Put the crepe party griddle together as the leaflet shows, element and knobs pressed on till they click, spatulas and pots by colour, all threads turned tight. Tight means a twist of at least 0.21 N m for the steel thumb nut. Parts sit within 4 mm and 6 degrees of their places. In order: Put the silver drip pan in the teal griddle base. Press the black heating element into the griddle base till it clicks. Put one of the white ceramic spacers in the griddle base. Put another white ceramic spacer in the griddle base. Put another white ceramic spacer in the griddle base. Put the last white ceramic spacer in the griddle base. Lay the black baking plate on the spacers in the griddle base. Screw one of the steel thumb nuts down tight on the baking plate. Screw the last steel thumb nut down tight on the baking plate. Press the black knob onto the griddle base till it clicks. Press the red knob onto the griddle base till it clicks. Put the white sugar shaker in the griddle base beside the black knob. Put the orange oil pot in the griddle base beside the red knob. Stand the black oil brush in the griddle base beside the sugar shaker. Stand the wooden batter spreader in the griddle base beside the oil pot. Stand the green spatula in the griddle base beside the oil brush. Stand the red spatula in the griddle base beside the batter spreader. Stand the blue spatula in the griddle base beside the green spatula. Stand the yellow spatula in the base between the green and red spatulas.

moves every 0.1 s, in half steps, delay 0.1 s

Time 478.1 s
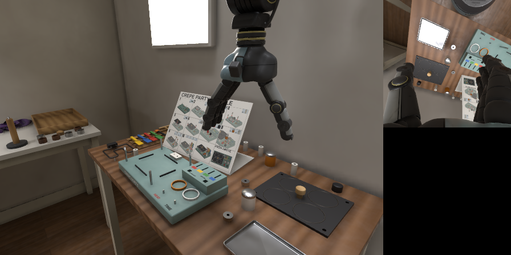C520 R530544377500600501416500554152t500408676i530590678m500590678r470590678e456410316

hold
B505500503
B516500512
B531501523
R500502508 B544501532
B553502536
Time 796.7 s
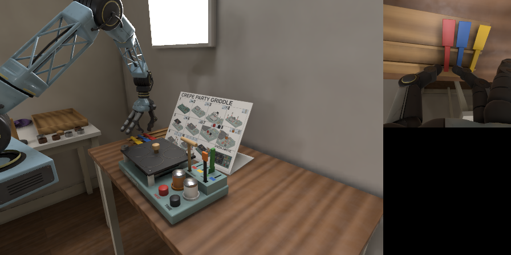C520 R430606544495600496426493433022t500476676i530622660m500522678r470622659e424467455

hold
R500506496
R500516496500502500500
R500518498
R500514500
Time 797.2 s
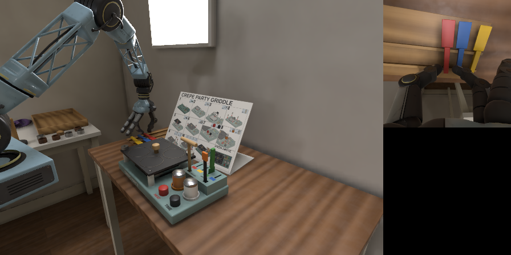C520 R430608544495600496425493434022t500476676i530622660m500522678r470622659e425468456

R500508498
R500506500
R504506504
R508506506
R510506508
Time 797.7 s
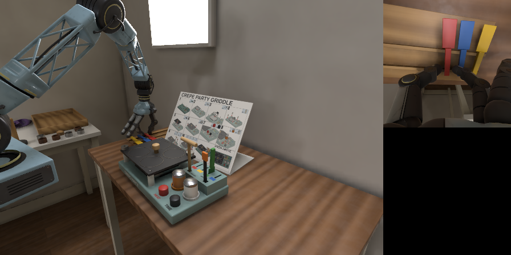C520 R430610544495600495425493434022t500476676i530622660m500522678r470622659e426470457

R510508508
R508510506
R504512502
hold
R500502500
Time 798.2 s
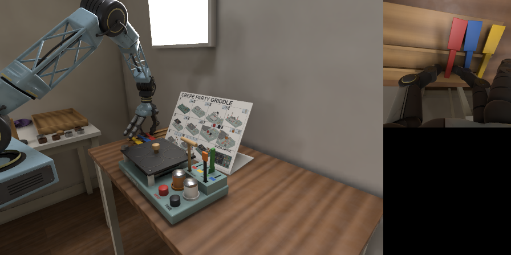C520 R432613546495600496425493434022t500476676i530622660m500522678r470622659e427472458

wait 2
Rt500503500i500503497m500497500r500502498
Rt500505500m500496500
hold
Rt500505500i500503497m500496500
Rt500505500m500496500
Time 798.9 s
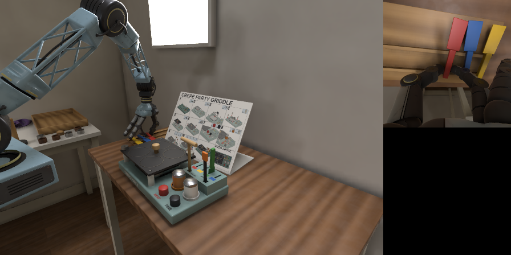C520 R432613546495600496425493434014t500481676i530621660m500518678r470622660e427472458

Rt500505500m500496500
Rt500501500i500503497m500499500
Ri500502498r500502498
R498500498r500501499
R496500498t500500499m500499499
R496500496
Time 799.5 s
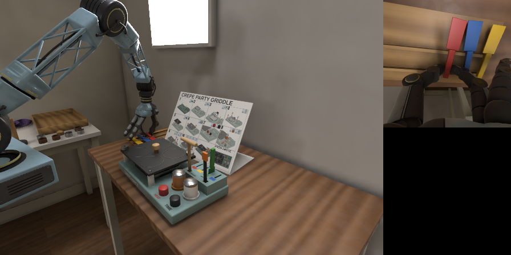C520 R432613545495600496425493434013t500482676i530619662m500517678r470620661e426472458

R494500496i500503497
R496500496t500502500m500498500
R498500498i500503497
Rr500502498
hold
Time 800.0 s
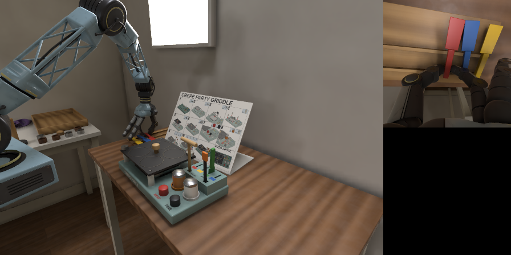C520 R431613545495600496425493434012t500482676i530617663m500517678r470620661e426471458

Rm500498499
hold
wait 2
R500498500
R500492500
R500484498
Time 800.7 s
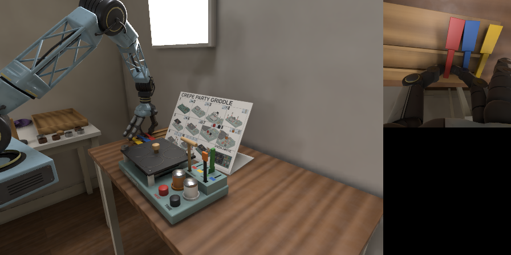C520 R431612545495600496425493434012t500482676i530617664m500517678r470618663e426471457

R504466496
R506444492496500498500
R508428492490500492500
R506424492482498484500
R508424492477498477500
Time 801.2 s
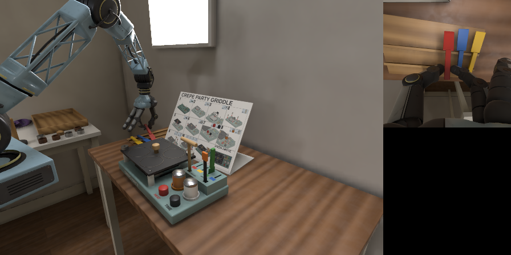C520 R433597543501599489425494434012t500482676i530617664m500517678r470618663e420464455

R508424490473498475500
R508436490474498479500
R508454492482498486500
R506472494488500490500
R504482496492500492500
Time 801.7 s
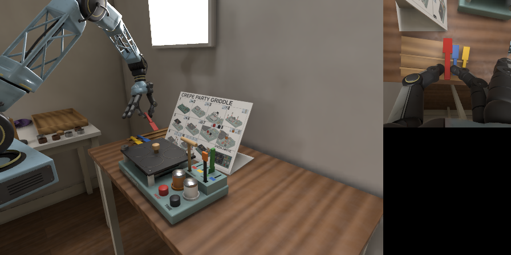C520 R435582540517595472425494434012t500482676i530617664m500517678r470618663e410460459

R502492498494500496500
hold
hold
hold
hold
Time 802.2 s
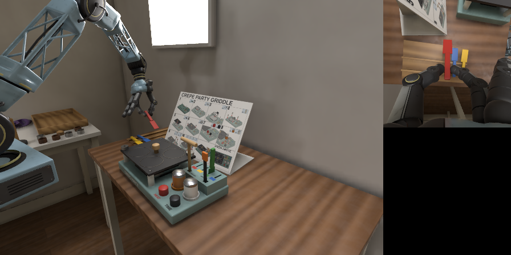C520 R435581540518594470425493434012t500482676i530617664m500517678r470618663e409460460

R488512518510504508500t500503499i500504497m500496499r500503497
R477528537522508519500i500503498r500501499
R473538547531510525500i500501499m500495498
R473540547535512527500t500504498r500501499
R475540539527510523500i500498501r500501499
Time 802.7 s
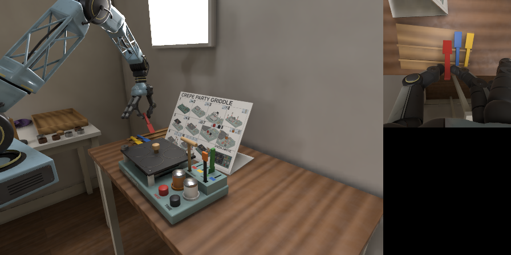C520 R429588549501599488421494439011t500483676i530618663m500516678r470616665e416463458

R481542530518506514500i500496503
R496528510t500503499i500495503m500495499
R510506486504500502500i500494504r500503498
R523488471
R527482465
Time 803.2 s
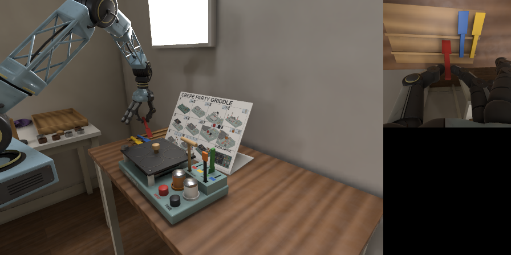C520 R430593549495600496420494440010t500483676i530611667m500517678r470616665e420464455

R529480465
R531484463
R531492461
R527496465
R517498478
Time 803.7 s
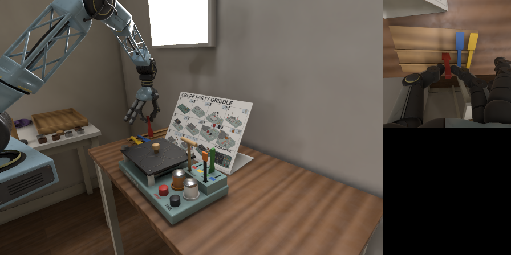C520 R437590540495600496420494440010t500483676i530611667m500517678r470617664e422460446

R504496494
R498484504
R496468504
R498446502500508500500
R502428496500518500500
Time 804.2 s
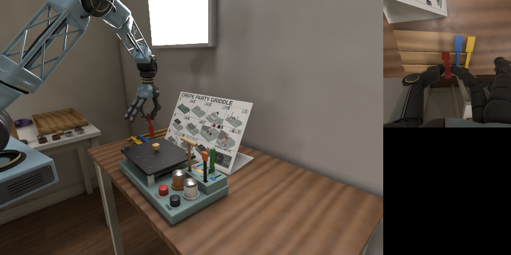C520 R438583540495600496419494442010t500483676i530611667m500517678r470617664e420457444

R510408480500534498500
R523398463500548498500
R533410445500556498500
R542434431500560500500
R548458423500562500500
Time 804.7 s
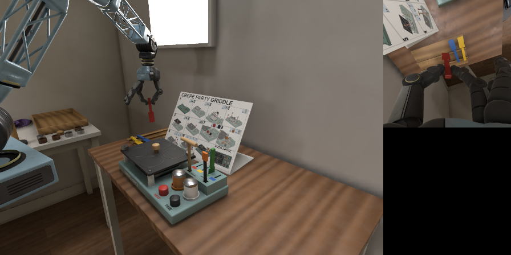C520 R444560528495600499402495483010t500483676i530611667m500517678r470617664e409444431

R548472421500562498500
R546484425498562498500
R544492427498562498500
R544496427498562498500
R544496429498562498500
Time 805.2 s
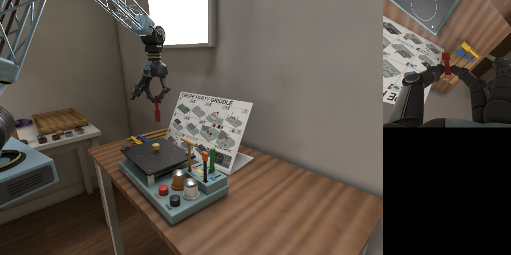C520 R457556508497600501409497541010t500483676i530611667m500517678r470617664e401437420

R542500431498562498500
R540500433498562498500
R540500431498560498500
R542498433498560498500
R542500431496562498500
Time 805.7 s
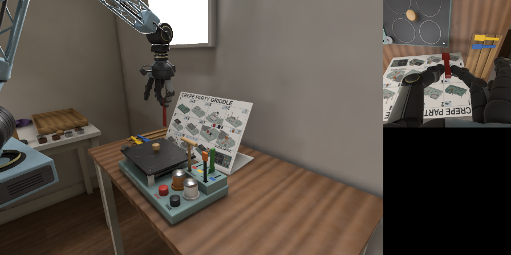C520 R469556487499600501452499588010t500483676i530611667m500517678r470617664e396434415

R542500431496562498500
R542500431496560498500
R544498431498560498500
R544500429498562500500t500502499m500494497
R544500425496562500500
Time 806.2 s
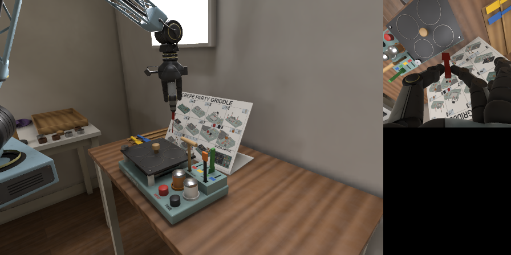C520 R480556470500600499503501600010t500483676i530611667m500517678r470617664e396433412

R548502423496562500500
R550502419498562500500
R554506411498562500500
R558512407496560500500
R558526407498556500500
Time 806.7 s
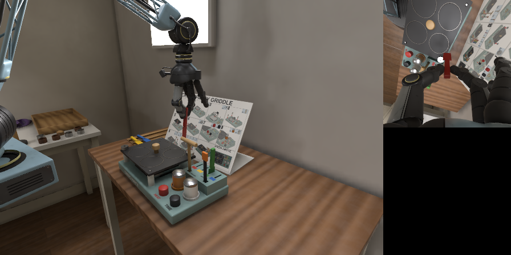C520 R496558444498600497563503578010t500482676i530611667m500516677r470617664e401434410

R554538411498550500500
R537538437498530500500
R519536470498512500500
R506528490
R502520494500502498500
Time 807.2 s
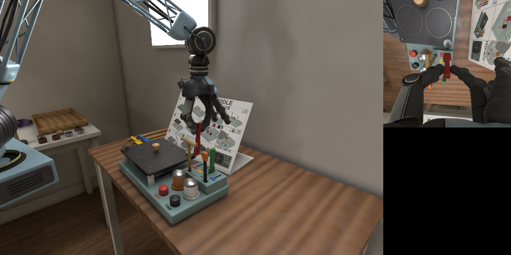C520 R503568433497600497577504563010t500482676i530611667m500516677r470617664e409438410

R502510494
R500504496
R500502500
hold
hold
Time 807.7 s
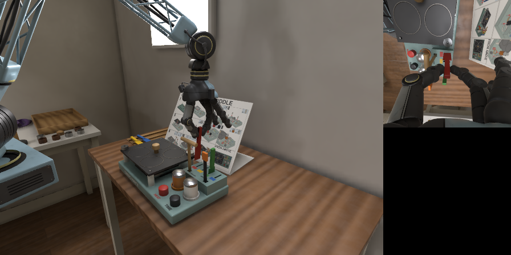C520 R503569432497600497578504563010t500482676i530611667m500516677r470617664e410439409

R502508502490502494500
R502516504480504488500
R500518504484504490500e498502518
R498514500
R500510496
